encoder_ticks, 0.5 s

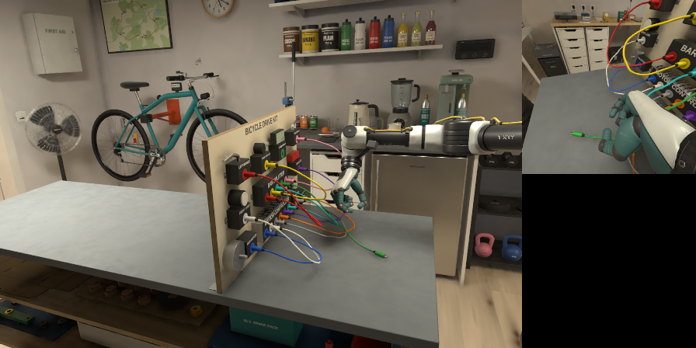R joints 7 79 62 122 -89 -43, 323 -573 115, -27 45 -85, 90 43 -6, 11, tips 17 28 106, 17 66 108, 6 43 74, -10 40 66, -21 39 60. Torso joints 359. Base. Camera 672 433 560, -7 -96 -29, -99 8 -5
2123,2945,2750,3435,1033,1563,11,17,28,106,17,66,108,6,43,74,-10,40,66,-21,39,60,359,0,0,2048

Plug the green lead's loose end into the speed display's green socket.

2005,2942,2784,3501,1101,1425,12,17,28,107,17,66,108,6,43,74,-10,40,66,-21,39,60,359,0,0,2048
